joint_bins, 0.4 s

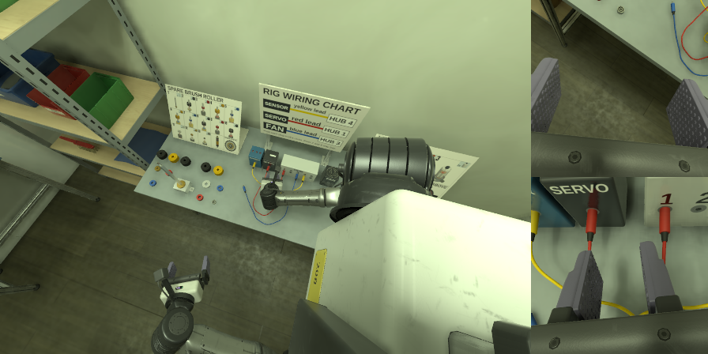R joints -21 17 -10 93 -41 -79 -73, 253 -429 102, 13 -79 -60, -99 -16 0, 36. L joints -6 -6 -11 118 34 -81 130, 398 23 313, 35 -71 -62, -89 -45 1, 94. Torso joints 687. Base. Camera 177 -57 963, 12 -39 -91, -96 -29 0

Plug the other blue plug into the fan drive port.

155 130 100 109 122 153 109 96 128 128 128 128 128 128 128 255 128 128 128 128
